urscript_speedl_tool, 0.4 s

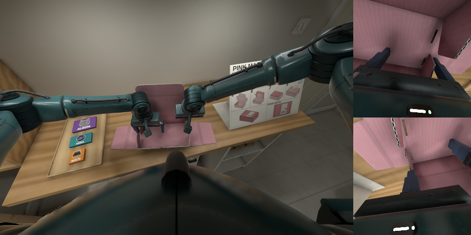R 46 459 386, -4 92 39, -100 -1 -8, 0. L -128 517 356, 0 99 12, -100 0 -4, 109. Base. Head 0 50. Camera 533, 0 76 65, 100 0 0

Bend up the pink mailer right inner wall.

speedl(in_tool([0.000, 0.000, 0.000, 0.00, 0.00, 0.00]), a=5) # right
rq_move(255) # right
speedl(in_tool([0.030, 0.023, -0.068, -0.01, -0.40, -0.01]), a=5) # left
rq_move(89) # left
set_base([0.000, 0.000, 0.000])
set_head([0.00, 0.00])
